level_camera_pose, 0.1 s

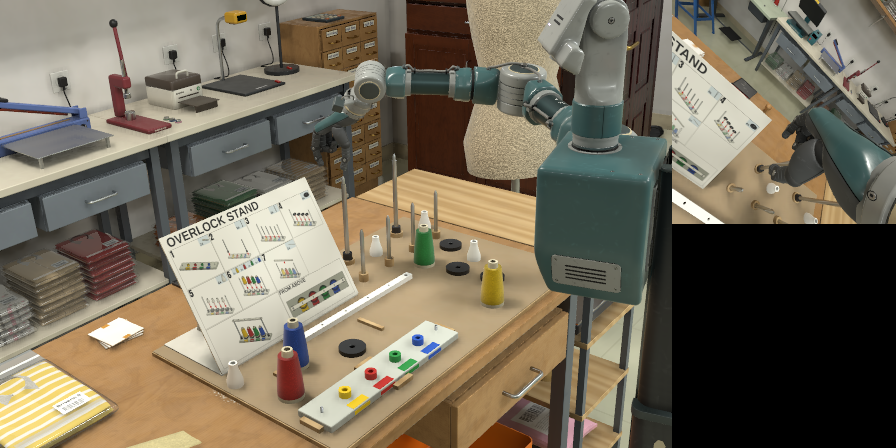R -45 630 1787, 1 100 0, -83 1 55, 29, tips 15 17 124, 16 78 125, 6 43 74, -10 40 66, -21 39 60. Base. Camera 941, -2 40 92, 100 6 0
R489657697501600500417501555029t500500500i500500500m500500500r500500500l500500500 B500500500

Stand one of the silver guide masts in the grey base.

R492662710500600500419500559017t500508500i500490500r500500501
